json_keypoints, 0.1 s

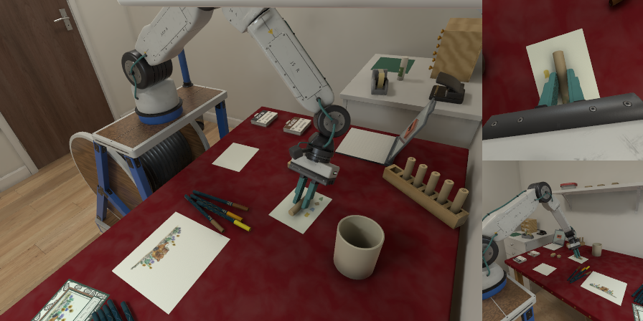R 882 -151 19, -10 -49 -87, -98 18 0, 17. Camera 1100 -661 569, -50 63 -59, 82 56 -9
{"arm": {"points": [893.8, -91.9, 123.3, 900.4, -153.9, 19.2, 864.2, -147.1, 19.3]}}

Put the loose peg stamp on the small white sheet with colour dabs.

{"arm": {"points": [893.6, -91.9, 122.4, 914.3, -156.5, 18.2, 850.5, -144.6, 18.4]}}
